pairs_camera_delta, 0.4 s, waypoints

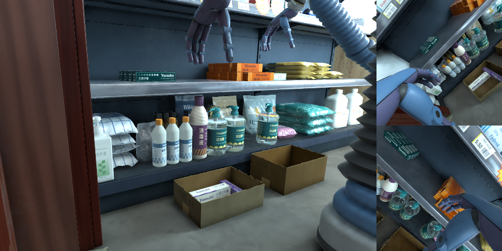R 375 -329 1009, -1 98 22, -51 -19 84, 116, tips 15 -27 139, 23 111 142, 6 111 142, -11 112 137. L 63 -171 613, 0 98 22, 51 19 -84, 116, tips 15 24 140, 23 -107 142, 6 -107 142, -11 -108 137. Camera 530, 1 -97 -22

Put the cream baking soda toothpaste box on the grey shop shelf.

R: position x=+0 y=+1 z=+0 | L: position x=+2 y=+66 z=+67 rotation rx=+2.2 ry=-0.3 rz=+1.3 grip=-29 thumb thumb_x=+0 thumb_y=-15 thumb_z=+2 index index_x=+0 index_y=+17 index_z=+0 middle middle_x=+0 middle_y=+17 middle_z=+0 ring ring_x=+0 ring_y=+17 ring_z=+0
